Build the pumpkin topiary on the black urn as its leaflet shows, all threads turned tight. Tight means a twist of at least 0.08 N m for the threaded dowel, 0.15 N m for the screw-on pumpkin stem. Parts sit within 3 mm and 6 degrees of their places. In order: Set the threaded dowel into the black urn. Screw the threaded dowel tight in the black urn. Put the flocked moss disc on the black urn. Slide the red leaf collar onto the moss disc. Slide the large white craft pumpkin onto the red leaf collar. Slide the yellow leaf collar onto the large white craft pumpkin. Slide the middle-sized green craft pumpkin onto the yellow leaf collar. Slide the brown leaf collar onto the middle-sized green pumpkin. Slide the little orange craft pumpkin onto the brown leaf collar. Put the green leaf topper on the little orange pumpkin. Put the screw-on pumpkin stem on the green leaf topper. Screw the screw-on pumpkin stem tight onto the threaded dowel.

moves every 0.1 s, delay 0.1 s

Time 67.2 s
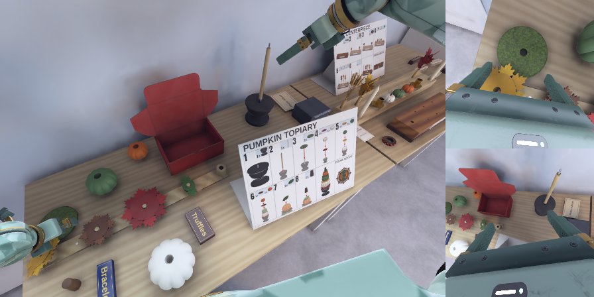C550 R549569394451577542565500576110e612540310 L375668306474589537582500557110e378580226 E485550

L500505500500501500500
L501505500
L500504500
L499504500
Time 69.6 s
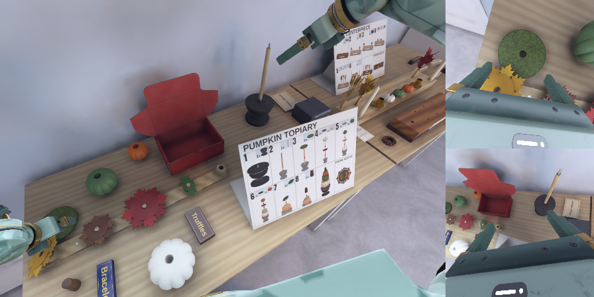C550 R549569394451577542565500576110e612540310 L375665307474589537583500556110e377579225 E485550

L498493497500507500500
L497496495500512500500
L496500493500515500500
L495501492500516500500
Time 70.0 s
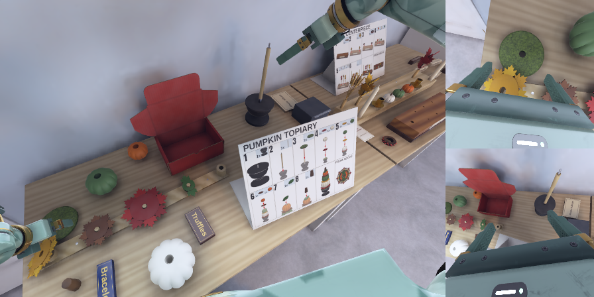C550 R549569394451577542565500576110e612540310 L374663305479589540590500544110e374575223 E485550

L495500492500517500500
L496500494500515499500
L497500495501512499500
L498500496500508500500
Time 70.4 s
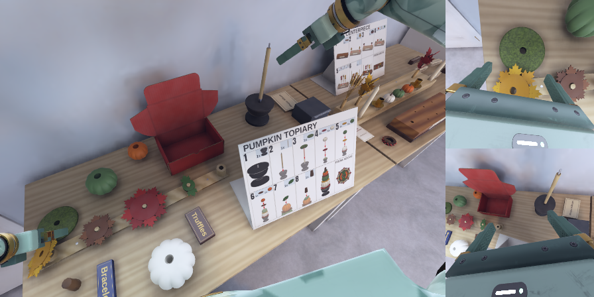C550 R549569394451577542565500576110e612540310 L372663302490589544597500523110e372570221 E485550

L499500497500504500500
hold
hold
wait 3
L501500501
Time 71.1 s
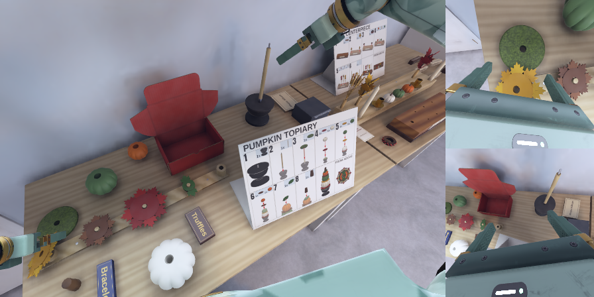C550 R549569394451577542565500576110e612540310 L371663301493589545598499517110e371568220 E485550

L501502502500499500500
L500504502500498501500
L500505502500498501500
L500504502500498500500
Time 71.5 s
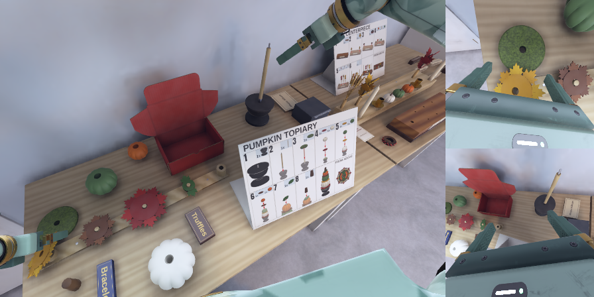C550 R549569394451577542565500576110e612540310 L371665302491589545598500519110e372569221 E485550

L501504502500498500500
L501505502500498500500
L500505502
L499504502
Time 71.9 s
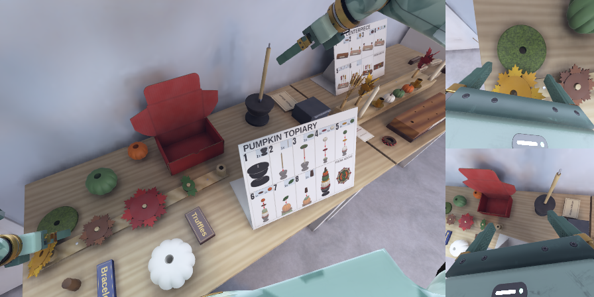C550 R549569394451577542565500576110e612540310 L372667303490589544598500522110e373572222 E485550

L500504502
L500505502
L499505502
L499504502
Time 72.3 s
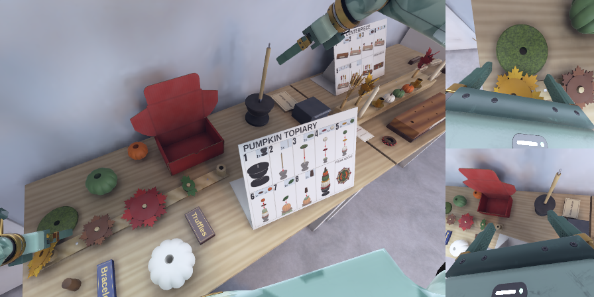C550 R549569394451577542565500576110e612540310 L371669304490589544598500522110e374573224 E485550

L499504502
L500504503
L500504503
L499504502
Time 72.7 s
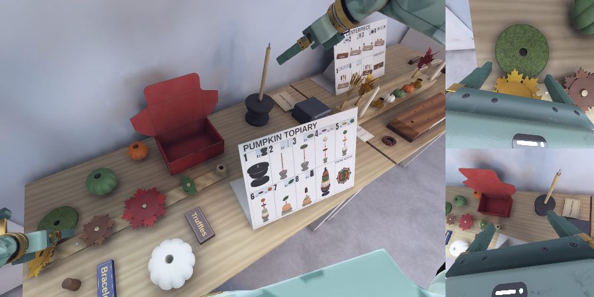C550 R549569394451577542565500576110e612540310 L371671305490589544598500522110e375575225 E485550

L499504502
L500504502
L499505502500501500500
L499504503500502500500
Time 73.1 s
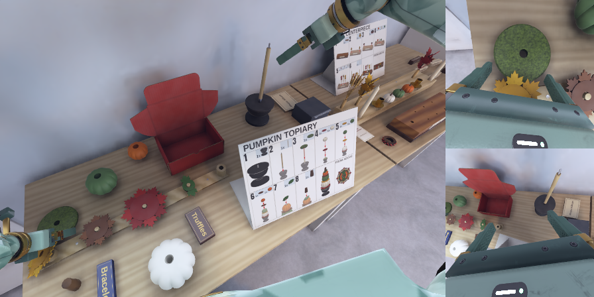C550 R549569394451577542565500576110e612540310 L371673306490589544598500521110e376577227 E485550

L499504503500503500500
L498503503500504500500
L498503503500504500500
L499503503500504500500
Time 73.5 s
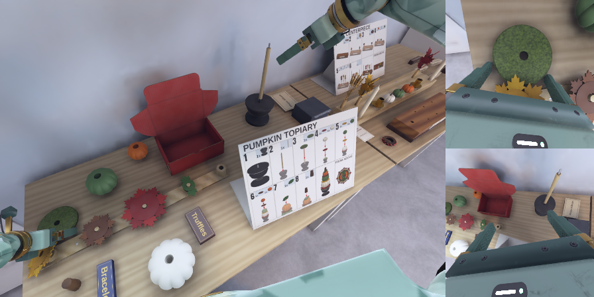C550 R549569394451577542565500576110e612540310 L370675308493589545599500516110e376577229 E485550

L498504504500504501500
L500500499500499500500
hold
hold
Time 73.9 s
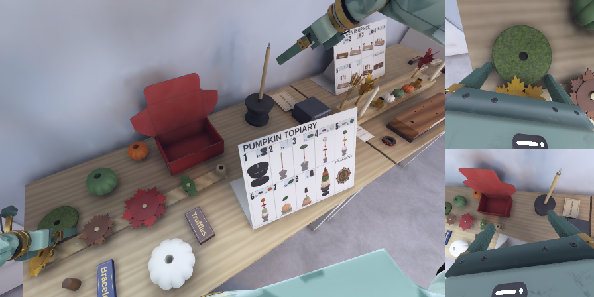C550 R549570394451577541565500576110e613540310 L370675308494589545599499515110e376577230 E485550

hold
hold
hold
L499500502500502501500
L498500504499504501500
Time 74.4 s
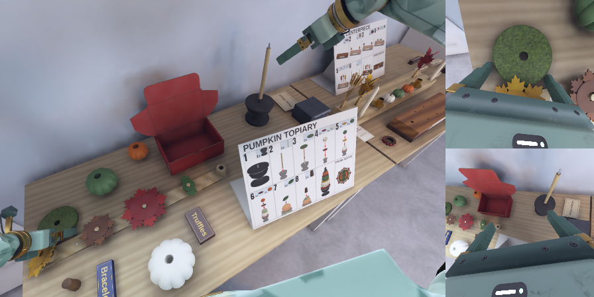C550 R549569394451577542565500576110e612540310 L370675308493589545599500515110e376577229 E485550

L497500503500503500487
L498500502
hold
hold
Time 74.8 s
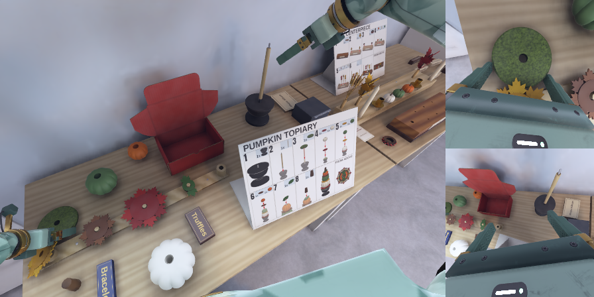C550 R549569394451577541565500576110e613540310 L370675309495589545599500511108e376577231 E485550

hold
hold
L499500507
L498499513
L499499516
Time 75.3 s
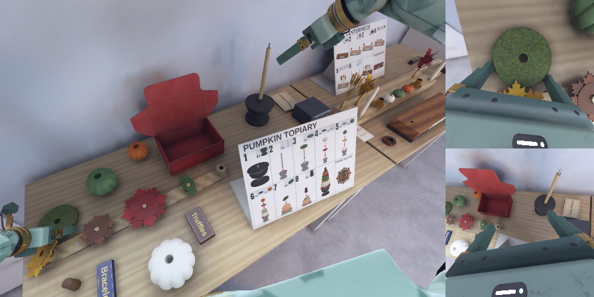C550 R549569394451577542565500576110e612540311 L369675311495589545599500511108e376577232 E485550

L498498516
L498494513
L498487510
L499481507
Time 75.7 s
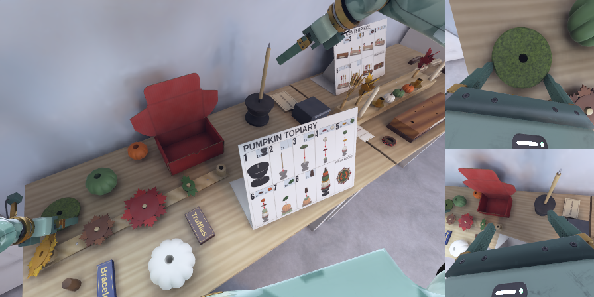C550 R549569394451577541565500576110e613540310 L369673317495589545599500511108e378578236 E485550

L499475505
L501469503
L502463501
L506461505
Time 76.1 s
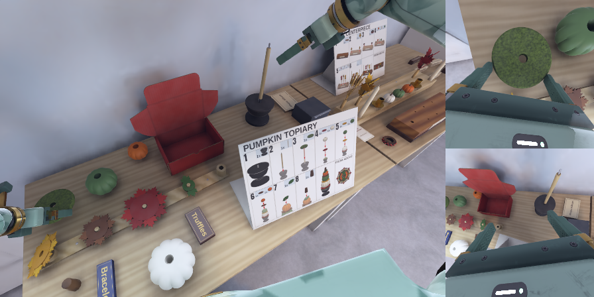C550 R549569394451577541565500576110e613540310 L368659320494589545599500511108e374570233 E485550

L511461510500501500500
L517461516
L521462520500502500500
L523462522
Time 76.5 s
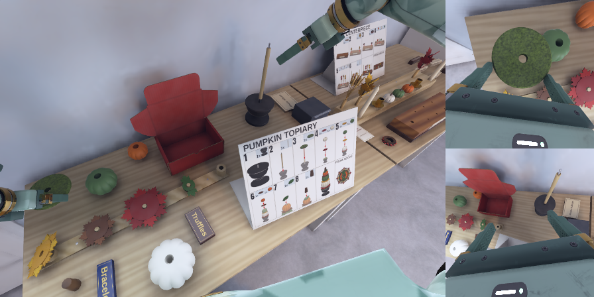C550 R549569394451577542565500576110e613540310 L374644325495589545599501510108e372566233 E485550

L524462522501502499500
L523462522
L523462522500502500500
L523462522500502500500
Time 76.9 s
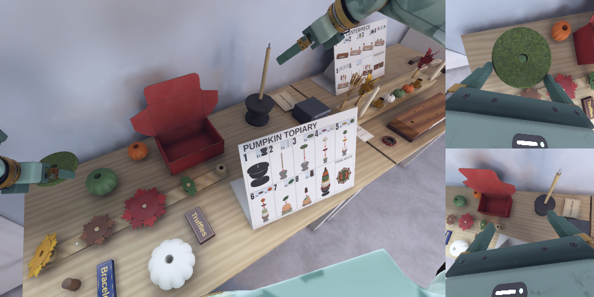C550 R549569394451577542565500576110e613540310 L384628335496589546600500508108e372563239 E485550

L523462522501502500500
L523461523
L523462522501502500500
L523462522
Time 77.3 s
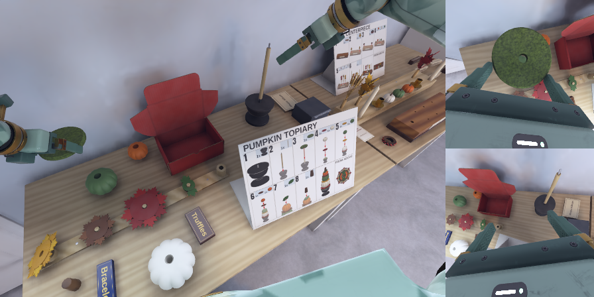C550 R549569394451577542565500576110e613540310 L394611345497588547600500505108e374560248 E485550

L523462522500502500500
L523462522501502500500
L523462522
L522462521501501500500
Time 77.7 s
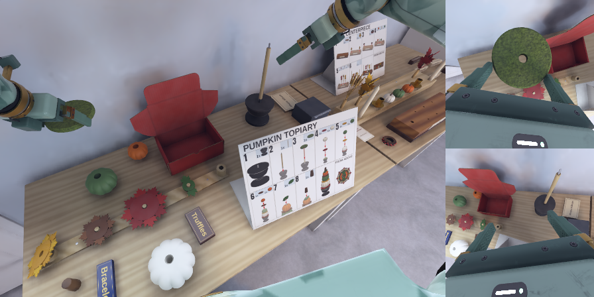C550 R549570394451577542565500576110e612540310 L404595354499588548600500502108e378555259 E485550

L522463520501502500500
L518470517
L513478512
L506488506
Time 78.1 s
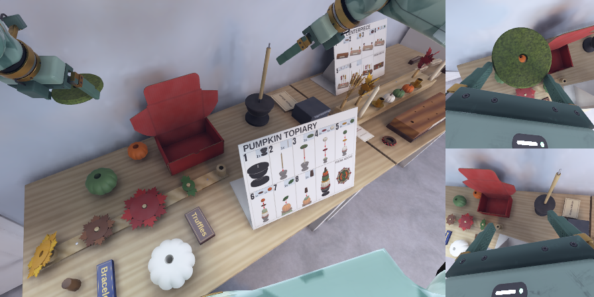C550 R548570394451577542565500576110e612540310 L412580363499587549600500500108e384549270 E485550

hold
hold
L500500499
hold
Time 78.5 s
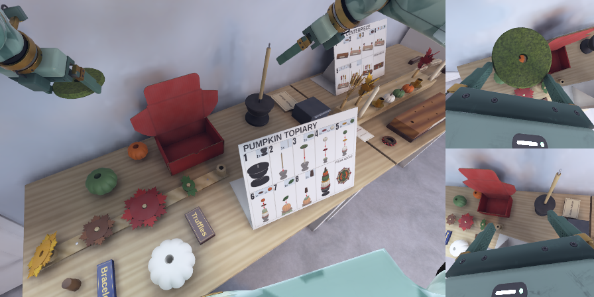C550 R549569394451577542565500576110e613540310 L413579364499587549600500500108e385547272 E485550

B501496500
B503489500
B505481500
B507473500
